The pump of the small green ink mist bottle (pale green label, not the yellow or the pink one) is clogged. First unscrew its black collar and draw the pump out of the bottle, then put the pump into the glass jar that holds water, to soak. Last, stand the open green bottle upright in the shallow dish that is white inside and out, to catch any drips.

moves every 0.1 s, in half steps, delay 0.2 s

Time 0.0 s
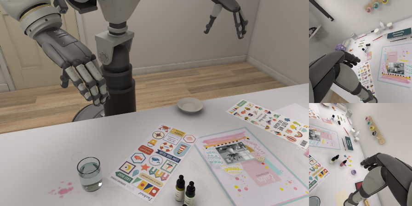C533 R468553345500600500588500452081t513490603i518589604m503590605r489590602l476588586e402461397 L551547418500600500412500548080t513510603i518411604m503410605r489410602l476412586e575505496

hold
Rm500499500
Ri498500500m500484499r500491501l500498501
Ri496500500m500463488r500464495l502480506
Ri496500500m501453468r502446473l505455497
Ri497500500m502465463r502457456l506449473
Rl503468461
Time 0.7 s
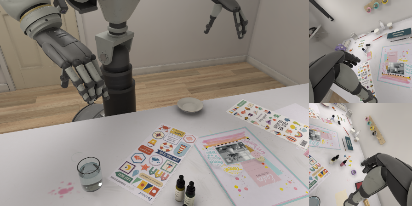C533 R468553345500600500588500452073t513490603i515589604m503561599r489565601l477575591e402461397 L551547418500600500412500548080t513510603i518411604m503410605r489410602l476412586e575505496

Rm501496489l502490471
Rm500499495l500500486
Rm500500496r500501496
Rl500501497 Lt506497501i500497499m500499500
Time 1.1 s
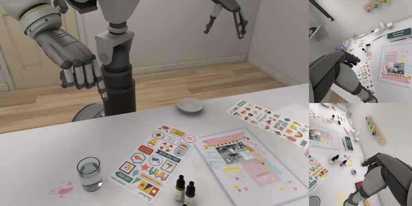C533 R468553345500600500588500452061t513489603i513589604m505536567r491533560l482532555e402461397 L551547418500600500412500548080t513510603i518411604m503410605r489410602l476412586e575505496

Rl500500499 Lt531478501i501492497m500492499r500497499
Lt548452489i503479488m500478494r499490496l498496498
Lt542431472i504474481m500472489r497477487l494491493
Lt509426460i504477481m500475486r496474483l492488490
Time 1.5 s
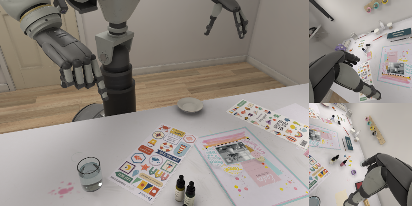C533 R468553345500600500588500452061t513489603i513589604m505536563r491534556l482533550e402461397 L551547418500600500412500548080t523505605i518408603m503408605r489409602l476412586e575505496

Lt489447468i502488488m500482487r497484489l493489490
Lt484471481i501496496m500492493r498491492l495493493
Lt494491493m500498498
Lt496497499i499515509m501511507r500502501
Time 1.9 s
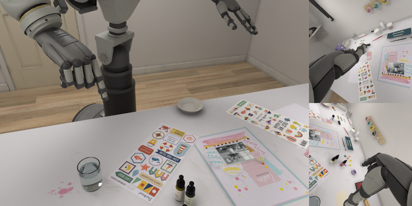C533 R468553345500600500588500452061t513489603i513589604m505536563r491534556l482532550e402461397 L551547418500600500412500548029t556420566i522382585m503374589r486382586l468400576e575505496

Lt500502502i498536510m501529511r502519511l501508505
Lt500503504i498544502m501545505r503538511l504525509
Lt502503503i498533494m500542496r503543501l506537504
Lt503503501r502531496l504531497
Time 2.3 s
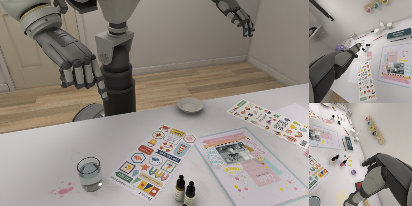C533 R468553345500600500588500452061t513489603i513589604m505536563r491534556l482532550e402461397 L551547418500600500412500548009t551415563i521399595m504387598r486386589l467401576e575505496

Li500505497r501515496l502517495
Lt502502501r500507497
Lm500501499l501503498
Lt500501501
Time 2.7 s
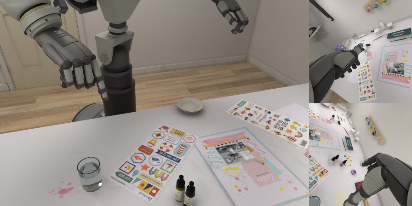C533 R468553345500600500588500452061t513489603i513589604m505536563r491534556l482532550e402461397 L551547418500600500412500548000t553419566i519432589m504429594r489431591l472440578e575505496

R502500498498498500500
R509500497496496497500
R515500494495494495500
R520500491493492495500e502508488
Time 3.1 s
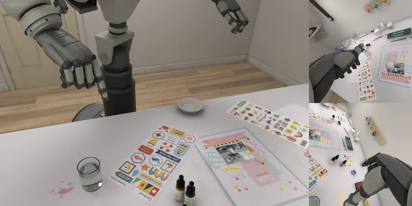C533 R468553345500600499588500453061t513489603i513589604m505536563r491534556l482532550e402461396 L551547418500600500412500548000t554420567i520432588m504429593r489434589l474442577e575505496

R524500490491490495500e506508487
R528500488487488494500e504512484
R533500485483486491500e501516480
R535500481481484491500e501520478
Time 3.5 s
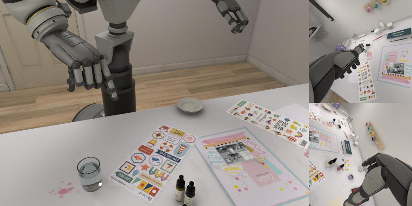C533 R472553344504600495590494458061t513489603i513589604m505536563r491534556l482532550e402463394 L551547418500600500412500548000t554420567i520432588m504429593r489434589l474442577e575505496

R536500479479484493500e502522476
R542500478477486492500e502526474
R544498474475486492500e502528472
R543500472473486492500e505530470
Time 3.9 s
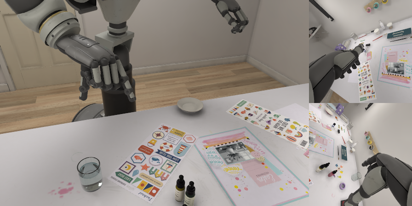C533 R480553339511598482594484470061t513489603i513589604m505536563r491534556l482532550e402467390 L551547418500600500412500548000t554420567i520432588m504429593r489434589l474442577e575505496

R541500470471488493500e505532470
R541500468468492495500e505536470
R539502468466494499500e507540469
R536506465465494503500e507542469
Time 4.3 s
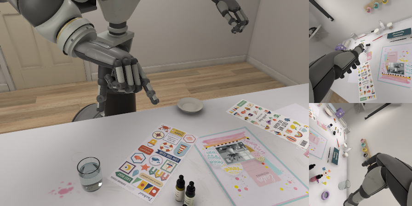C533 R490553332520591463595473484061t513489603i513589604m505536563r491534556l482532550e404474383 L551547418500600500412500548000t554420567i520432588m504429593r489434589l474442577e575505496

R532508464467496507500e509544469
R529510468468498509500e511546469
R525514469470500514500e511548471
R521518471471500518500e514550472
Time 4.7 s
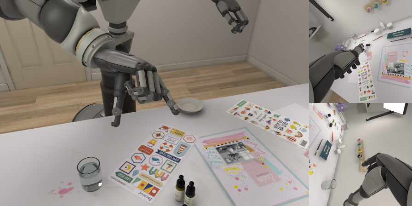C533 R497553325520581444596472493061t513489603i513589604m505536563r491534556l482532550e405482377 L551547418500600500412500548000t554420567i520432588m504429593r489434589l474442577e575505496

R518524474474500522500e514552474
R514528478478500527500e518550474
R511532483481500529500e518552476
R508536489485498534500e518554478
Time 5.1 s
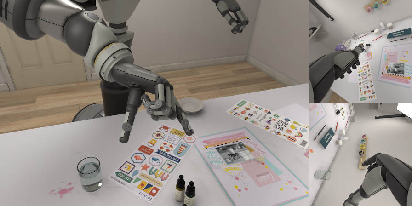C533 R502558318509568427599486498061t513489603i513589604m505536563r491534556l482532550e408493371 L552547418500600500412500548000t554420567i520432588m504429593r489434589l474442577e575505496

R505542495488496537500e519554481
R502550498498494536500e521558483
R502560502513498532500
R501564504529502523500
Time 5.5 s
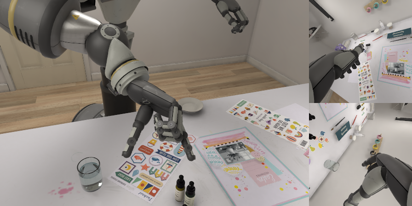C533 R503566315494561421599511500061t513489603i513589604m505536563r491534556l482532550e412504366 L552547418500600500412500548000t554420567i520432588m504429593r489434589l474442577e575505496

R502566510538504514500
R509560518542504506500
R516554527542502504500
R523546532540498500500
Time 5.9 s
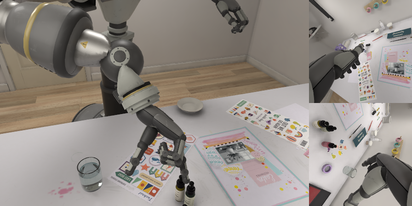C533 R503580317483575436597525504061t513489603i513589604m505536563r491534556l482532550e416516363 L551547418500600500412500548000t554420567i520432588m504429593r489434589l474442577e575505496

R527540535539494498500e523534495
R529532537537492496500
R533524537535492495500
R533520537533490493500
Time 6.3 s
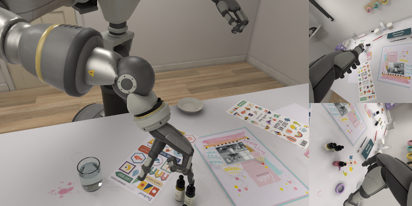C533 R508590325484591461596523513061t513489603i513589604m505536563r491534556l482532550e421526362 L551547418500600500412500548000t554420567i520432588m504429593r489434589l474442577e575505496

R533512535530490492500
R531508533526490490500e521518497
R530504531524492490500
R527502524520492491500
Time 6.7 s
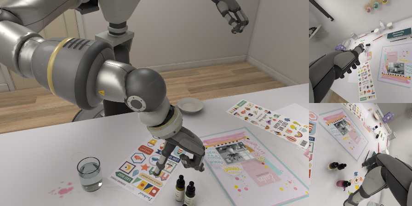C533 R515594334491598482596514525061t513489603i513589604m505536563r491534556l482532550e426532362 L552547418500600500412500548000t554420567i520432588m504429593r489434589l474442577e575505496

R523500520517494493500
R518498517513494494500
R512498514509496495500
R509498509507498495500
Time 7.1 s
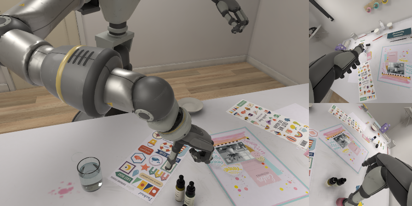C533 R521594339497600496595504531061t513489603i513589604m505536563r491534556l482532550e430536361 L551547418500600500412500548000t554420567i520432588m504429593r489434589l474442577e575505496

R505500505
hold
hold
R500506498t500501500i500499500
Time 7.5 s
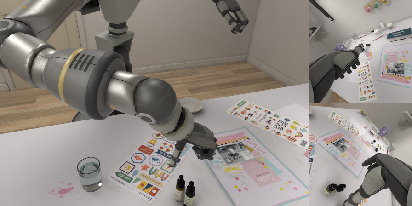C533 R523594341500600500595500533061t513489603i513589604m505536563r491534556l482532550e431537362 L551547418500600500412500548000t554420567i520432588m504429593r489434589l474442577e575505496

R500512498t500504501i500496501
R500518498t500507501i500493501e504500499
R500520498t500510501i500491501
R500522498t500511500i500490500
R500528500t500511500i500490500
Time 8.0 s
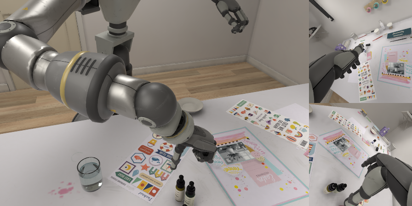C533 R523596341500600500595500533055t513493604i513585605m505536563r491534556l482532550e432538362 L551547418500600500412500548000t554420567i520432588m504429593r489434589l474442577e575505496

R500532498t500511500i500490500
R502534498t500511500i500489500
R502530498t500510500i500495500
R500524498t500503500i500495500
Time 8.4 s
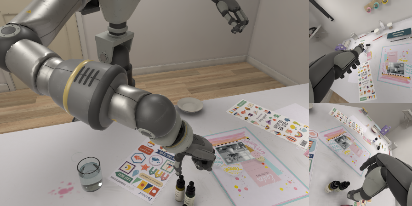C533 R523601341500600500595500532037t513505604i513573605m505536563r491534556l482532550e433540362 L551547418500600500412500548000t554420567i520432588m504429593r489434589l474442577e575505496

R500520500t500501500i500496500
R500518500t500499500i500499500
R500514498t501510499i501490499m500500499r500500499l501500499
R500510498t500501500i500499500l501500500
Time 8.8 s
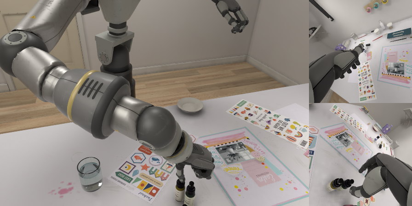C533 R523607340500600500595500533024t513514605i513564605m505536563r491534556l482532550e435543363 L551547418500600500412500548000t554420567i520432588m504429593r489434589l474442577e575505496

R500516500t500503500i500497500
R500524502t499498500i499503500
R500528500i499502500
R500528498
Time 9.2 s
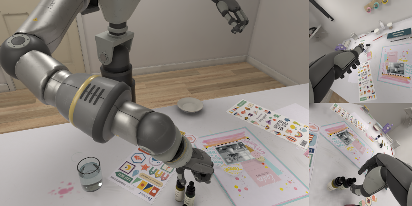C533 R523611340500600500595500532018t513518604i513560605m505536562r491534555l482532550e436545363 L551547418500600500412500548000t554420567i520432588m504429593r489434589l474442577e575505496

R500528500
R500524502
R500514500
hold
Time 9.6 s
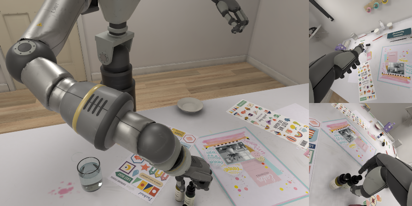C533 R523617340500600500595500533020t513517604i513562605m505536562r491534555l482532550e437548364 L551547418500600500412500548000t554420567i520432588m504429593r489434589l474442577e575505496

hold
R500500500
Rt500502500i500499500
R500502500t500505500i500496500 L498504498501504496500
L497510495502508490500
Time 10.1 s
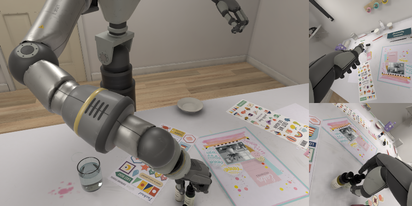C533 R523618340500600500595500533020t513517604i513562605m505536562r491534555l482532550e438549365 L551547418500600500412500548000t554420567i520432588m504429593r489434589l474442577e575505496

Rt500504500i500496500m500500501 L493516495502512484500
Rt500504500i500496500 L491520493503516478500
Ri500496500 L487526490504520472500
Rt500503500i500496500 L487530490505522468500
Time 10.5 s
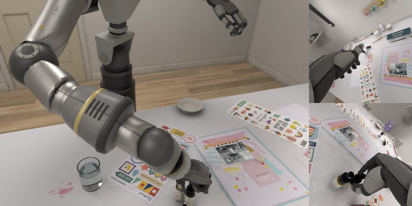C533 R523619340500600500595500533012t513522604i513558605m505536562r491534555l482532550e438549365 L551550417509600501416507554000t554420567i520432588m504429593r489434589l474442577e575505495

Rt500503500i500495500 L486532488505524466500
Rt500502499i500497499 L486534488506526464500
Rt500508498i501492498m500500498r500500498l500501498 L486536488506528462500e479492466
R500498500t501514496i502487496m500500497l500500498 L486538488504528462500e477492464
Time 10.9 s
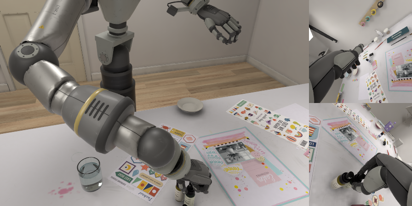C533 R523619340500600500595500533009t513524605i513555606m505536563r491534555l482532550e438549365 L549556415532595501430523568000t554420567i520432588m504429593r489434589l474442577e572505489

R500480502t501514496i502487496r500500497l501500498 L485538490504528462500
R500460500t501515495i502486495m500500497l501500498 L487538490506526462500
R502430498r500500498 L488536488506526462500e485524469
R500412500m500500497r500500498l500500498 L486538488506526462500e491546478
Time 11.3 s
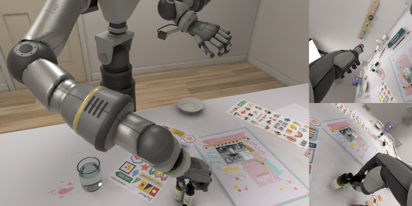C533 R523617340500600500595500532007t513525604i513553605m505536560r491534553l482533548e437548365 L547563412554584496451535580000t554420567i520432588m504429593r489434589l474442577e568504481

R501402504500498500500t502514496r500500498l500500498 L487538490506526464500e496556487
R506402513500494500500 L489538490506528464500e497554493
R516420539500488500500m500500497r500500498l500501498 L489540490506528462500e496554497
R526442565500480500500 L489538490506528462500e496554499
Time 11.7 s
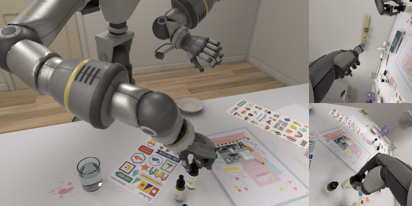C533 R524597341500600500594500533007t513526604i513553605m505537557r492534551l482533546e433540362 L544571409576564486482541589000t554420567i520432588m504429593r489434589l474442577e565512476

R534464584502474500500 L487538490506528462500e497552504
R538478593502470500500m500501498r500501498l500501499 L489540490506526462500e497550506
R538484595500470500500 L491540491504526464500e498548510
R538484595500470500500 L489538490504528464500e500546514
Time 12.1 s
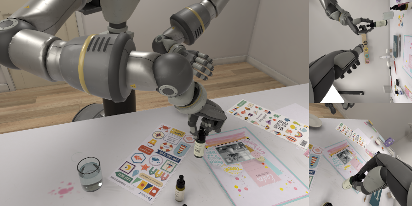C533 R529586355500600500588500548007t513526604i513553605m505537554r492534549l482534544e434537361 L542579406586542471512538592000t554420567i520432588m504429593r489434589l474442577e564523476

R538484593500470500500 L491538491506528462500e502542516
R538484593502470500500 L493538491506528462500e501540518
R538484595502470500500 L496538489506526464500e503540523
R538482593500470500500 L498538488506526464500e503536523
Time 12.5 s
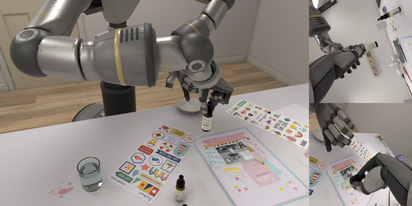C533 R537583376500600500575500566008t513526604i513553605m505538553r492535548l482535543e443541361 L540586404587519455540527588000t554420567i520432588m504429593r489434589l474442577e564533478

R534486582500474500500 L507534481505526466500e504532525
R526488567500480500500 L518530474505524470500e504526525
R518492543500486500500 L531518470503516480500e505518523
R510494526500492500500 L539508470502508490500e507514521
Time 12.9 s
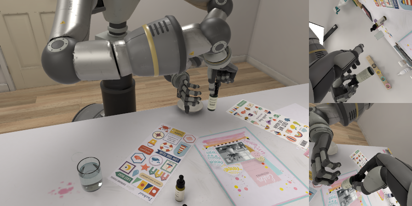C533 R544580392500600500561500579008t513526604i513553605m505538553r492535548l482535543e456546363 L540592401581501441559513580000t554420567i520432588m504429593r489434589l474442577e564541483

R504498511 L543500472501502496500e507514521
L542500480e508514524
R500500500 L538498490e508514528
L535498495e508514530
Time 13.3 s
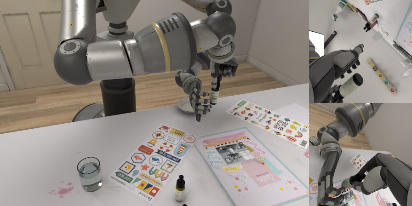C533 R547578399500600500556501583008t513526604i513553605m505538553r492535548l482535543e461547364 L549595394576494435565505576000t554420567i520432588m504429593r489434589l474442577e565545488

L530498501e506510525
L524500502e505508519
L514500502e504504513
L506500501
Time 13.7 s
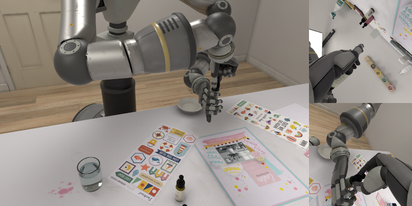C533 R547578399500600500556500583008t513526604i513553605m505538553r492535548l482535543e461547364 L556594393576494435565505576000t554420567i520432588m504429593r489434589l474442577e567548493

hold
hold
hold
Li500504498m500505498r501505498l500504498
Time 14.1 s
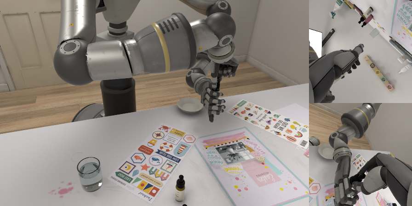C533 R547578399500600500556500583008t513526604i513553605m505538553r492535548l482535543e461548364 L557594393576494435565505576000t554420567i520432588m504429593r489434589l474442577e567548495

Li499511494m500512494r501512494l501509494
Lm500512493r501511493l501509494
Li499510493m500511492r500510493l501508494
Li500508492m500509492r500508492l500500501
